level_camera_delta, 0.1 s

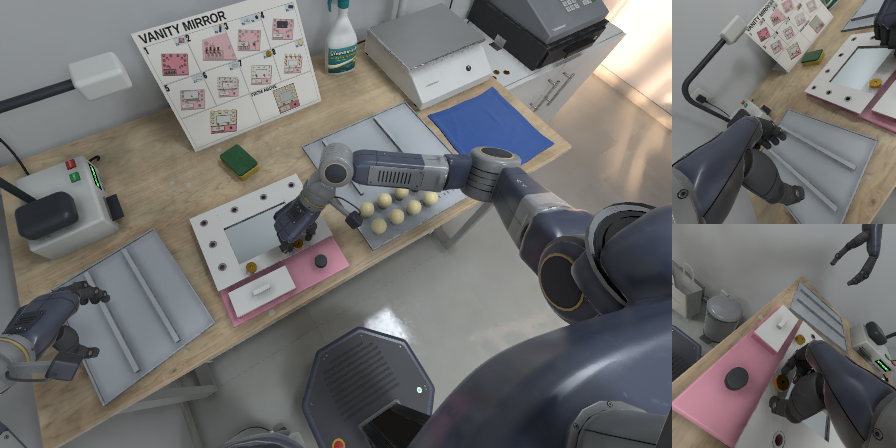R -65 688 285, 0 100 1, -82 1 -58, 23, tips 15 21 124, 15 73 125, 6 44 72, -10 40 64, -21 40 57. L -394 568 80, 0 100 0, 17 0 -98, 74, tips 15 -2 125, 21 -91 126, 4 -91 125, -13 -92 122, -28 -94 108. Base. Camera 1611, 3 90 44, 100 -3 0

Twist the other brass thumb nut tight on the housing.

R499500499499450500501t500500500m500500502r500500502l500500502 L500500500500500500501t500499500i500501500m500501500l500500500 B500500500
